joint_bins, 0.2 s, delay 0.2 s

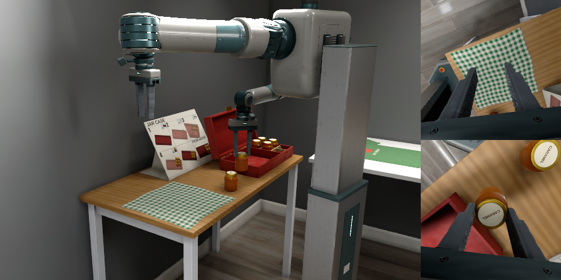R joints 52 30 -92 117 -129 87 -58, 413 -89 135, 0 0 -100, 54 84 0, 51. L joints 109 82 -113 126 -91 85 -48, 428 453 396, 0 0 -100, 100 -3 0, 46. Torso joints 935. Base. Camera -736 1334 700, 66 -70 -26, -72 -69 1

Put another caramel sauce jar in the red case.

137 153 132 137 141 124 106 75 128 128 128 128 128 128 127 92 128 128 128 128
